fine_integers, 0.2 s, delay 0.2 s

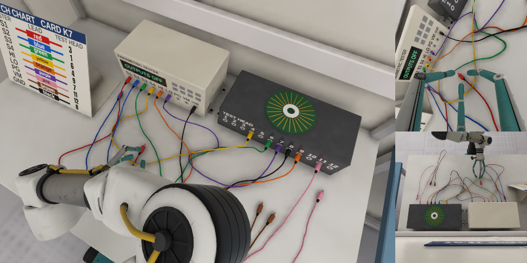R 511 0 61, 75 2 -66, -66 -2 -75, 35, tips 0 -24 199, 21 12 200, -21 12 200. Base. Camera 386 -288 724, 40 21 -89, 47 -88 0
51055,44,6081,-17424,16908,-7587,3514,0,-2404,19929,2077,1196,19973,-2057,1218,19953,0,0,0

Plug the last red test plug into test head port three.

51330,346,5483,-17496,16953,-7579,3527,0,-2427,19926,2080,1208,19967,-2062,1230,19947,10,8,0
